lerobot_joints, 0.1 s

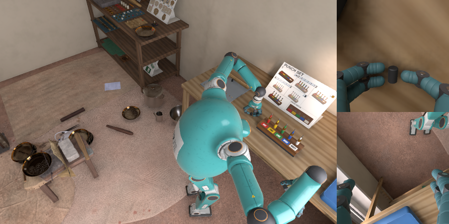R joints 121 120 -97 131 -71 93 124, 277 -403 239, 0 0 -100, 0 100 0, 126, tips 0 -75 146, 12 74 147, -12 74 147. L joints 72 81 -82 119 -101 66 -146, 378 309 1, 1 0 -100, -93 38 -1, 23, tips 0 21 129, 12 -20 130, -12 -20 130. Torso joints 472. Base. Camera -325 -768 1306, 5 66 -75, 100 -8 0
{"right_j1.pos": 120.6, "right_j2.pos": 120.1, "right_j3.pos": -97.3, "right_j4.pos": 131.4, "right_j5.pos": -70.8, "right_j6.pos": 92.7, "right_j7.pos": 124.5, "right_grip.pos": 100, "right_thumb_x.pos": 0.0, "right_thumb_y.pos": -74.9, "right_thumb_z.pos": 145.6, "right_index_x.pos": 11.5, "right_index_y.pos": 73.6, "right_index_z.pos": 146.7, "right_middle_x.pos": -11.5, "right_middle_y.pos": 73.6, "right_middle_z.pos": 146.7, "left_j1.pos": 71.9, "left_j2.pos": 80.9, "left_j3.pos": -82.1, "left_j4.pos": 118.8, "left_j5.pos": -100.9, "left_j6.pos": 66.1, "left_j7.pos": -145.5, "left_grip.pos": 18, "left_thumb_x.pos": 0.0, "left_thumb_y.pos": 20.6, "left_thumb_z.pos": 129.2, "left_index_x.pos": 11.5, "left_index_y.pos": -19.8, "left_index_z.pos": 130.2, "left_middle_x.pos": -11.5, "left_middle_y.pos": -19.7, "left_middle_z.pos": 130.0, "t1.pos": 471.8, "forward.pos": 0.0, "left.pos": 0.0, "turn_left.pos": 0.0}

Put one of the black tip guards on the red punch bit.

{"right_j1.pos": 120.6, "right_j2.pos": 120.1, "right_j3.pos": -97.3, "right_j4.pos": 131.4, "right_j5.pos": -70.8, "right_j6.pos": 92.7, "right_j7.pos": 124.5, "right_grip.pos": 100, "right_thumb_x.pos": 0.0, "right_thumb_y.pos": -74.9, "right_thumb_z.pos": 145.6, "right_index_x.pos": 11.5, "right_index_y.pos": 73.6, "right_index_z.pos": 146.8, "right_middle_x.pos": -11.5, "right_middle_y.pos": 73.6, "right_middle_z.pos": 146.8, "left_j1.pos": 71.9, "left_j2.pos": 80.9, "left_j3.pos": -82.0, "left_j4.pos": 118.8, "left_j5.pos": -100.9, "left_j6.pos": 66.1, "left_j7.pos": -145.6, "left_grip.pos": 11, "left_thumb_x.pos": 0.0, "left_thumb_y.pos": 15.7, "left_thumb_z.pos": 129.2, "left_index_x.pos": 11.5, "left_index_y.pos": -15.5, "left_index_z.pos": 130.3, "left_middle_x.pos": -11.5, "left_middle_y.pos": -16.5, "left_middle_z.pos": 130.0, "t1.pos": 471.8, "forward.pos": 0.0, "left.pos": 0.0, "turn_left.pos": 0.0}
